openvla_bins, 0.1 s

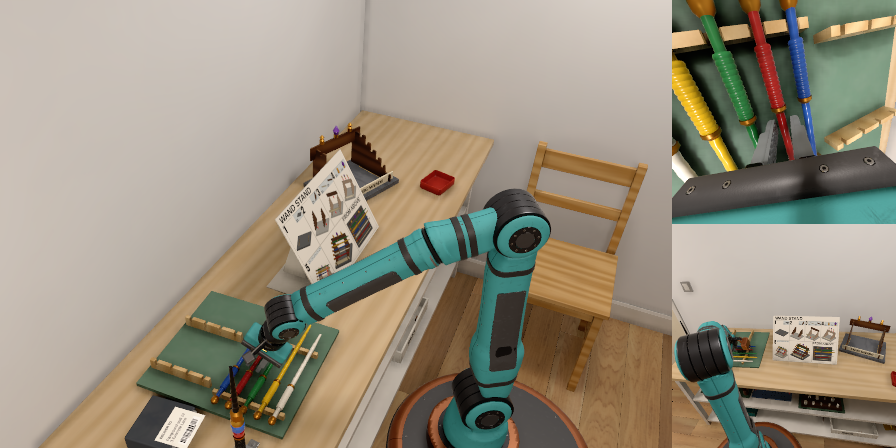R -204 353 1538, -40 63 67, -84 -54 1, 19. Camera 2004, 2 -80 -60

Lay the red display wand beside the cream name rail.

128 127 128 126 128 128 0
